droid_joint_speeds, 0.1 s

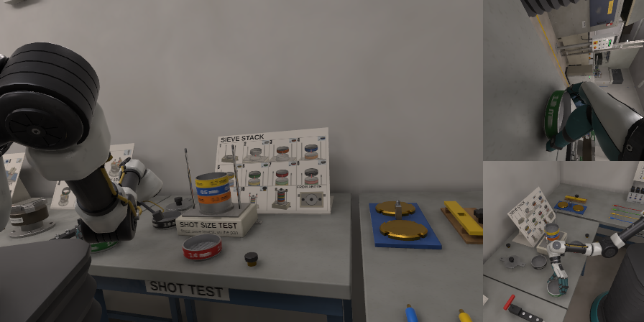R joints 44 -8 62 52 -103 -134, 565 20 23, 38 54 -75, -76 64 7, 96, tips 15 -13 123, 21 106 124, 4 103 125, -13 99 122, -28 99 105. Torso joints 335. Base. Camera -370 -375 367, 98 -6 -17, -8 -99 -11

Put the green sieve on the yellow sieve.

[0.00, 0.00, 0.00, 0.00, 0.00, 0.00, 0.13, 0.001, 0.130, -0.016, 0.000, -0.086, 0.010, 0.008, -0.051, -0.008, 0.000, 0.000, 0.000, 0.000, 0.000, 0.000, 0.000, 0.000, 0.000, 0.00]
